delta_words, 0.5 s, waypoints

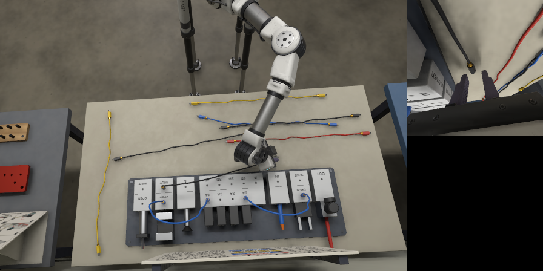R 222 1072 288, 55 82 17, -29 -1 96, 28. Base. Camera 1110, -4 94 33, 100 4 0

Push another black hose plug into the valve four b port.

R right 2 down 24 near 4 cw 1 close 28 B500500500
